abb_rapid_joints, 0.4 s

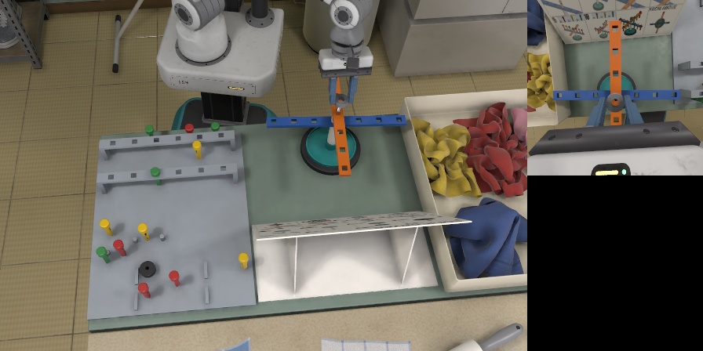R joints -58 10 108 -14 52 53, 356 400 220, 27 6 -96, 23 -97 0, 32. Torso joints 470. Camera 1157 313 1208, -50 -6 -87, -13 99 1
MoveAbsJ [-58.5,10.4,107.8,-14.4,51.7,53.2], vmax, fine, tool0;
g_MoveTo 32.2;
Set_torso [469.8];

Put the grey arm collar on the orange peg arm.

MoveAbsJ [-58.2,11.2,109.4,-14.9,49.2,53.7], vmax, fine, tool0;
g_MoveTo 0.0;
